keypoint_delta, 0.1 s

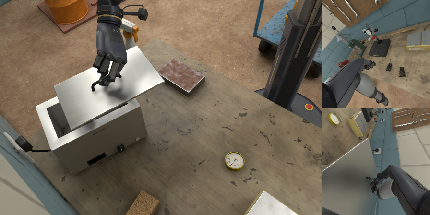R -198 536 481, -52 77 -37, 50 -8 -86, 0, tips 15 38 124, 23 49 125, 6 55 125, -10 42 56, -22 41 52. L 561 488 356, 0 100 0, -5 0 100, 96, tips 15 12 123, 21 -106 124, 4 -106 125, -13 -107 122, -28 -104 102. Camera 827, -8 81 58, 100 9 0

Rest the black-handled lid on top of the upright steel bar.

R449504500500499499500498499t499511496i499496499m500495497r500500500l500501499 L500500500500501500500501500
